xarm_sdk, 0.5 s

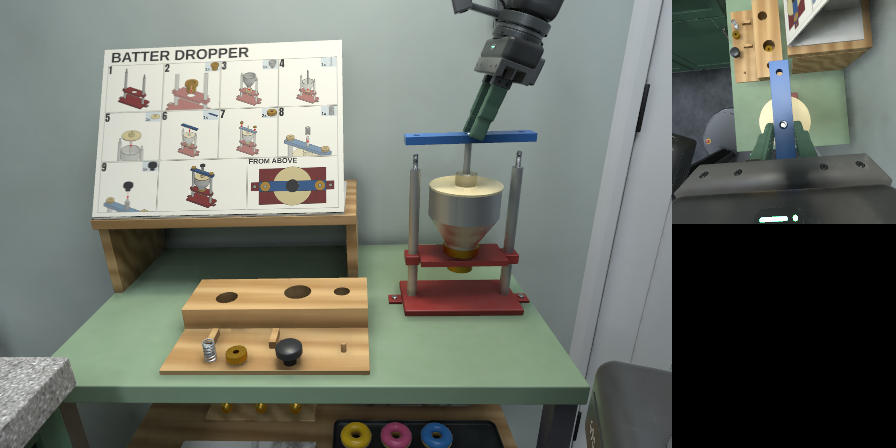R 319 -406 284, 33 13 -93, 35 -94 0, 27. Camera 246 261 392, 38 -85 -36, -92 -40 -4
arm.set_servo_cartesian([319.2, -406.1, 283.7, -179.8, -20.8, 20.7])
arm.set_gripper_position(212)

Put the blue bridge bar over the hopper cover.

arm.set_servo_cartesian([319.7, -405.9, 267.5, -179.9, -20.9, 20.7])
arm.set_gripper_position(0)
